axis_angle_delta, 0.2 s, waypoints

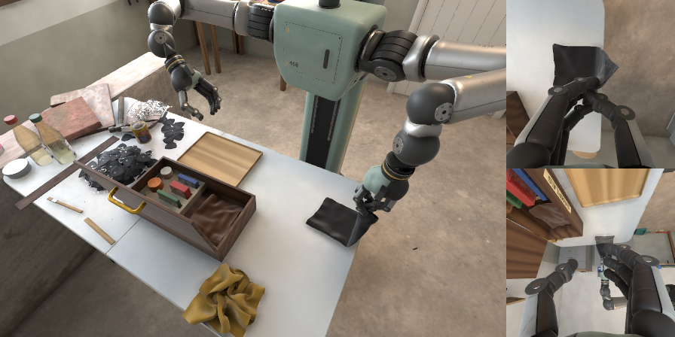R 467 -147 242, 8 74 -66, -100 4 -8, 38, tips 0 -29 145, 23 28 147, 0 27 147, -23 28 146. L 406 371 135, -1 -13 -99, -6 99 -13, 0, tips 0 2 144, 23 3 144, 0 -13 150, -23 2 144. Base. Camera 885 418 729, -49 -46 -74, -64 77 -4

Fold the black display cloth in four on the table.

right position: 0.0 0.1 0.0; gripper: 4.0; thumb: 0.0 -0.1 0.0; index: 0.0 0.0 0.0; middle: 0.0 0.1 0.0; ring: 0.0 0.0 0.0
left position: 0.0 -1.2 -0.7; rotation: 0.98 -0.18 -0.08 6.5; thumb: 0.0 -0.9 -0.5; index: 0.0 0.0 0.0; middle: 0.0 1.6 -0.6; ring: 0.0 0.0 0.0
base: 0.0 0.0 0.0
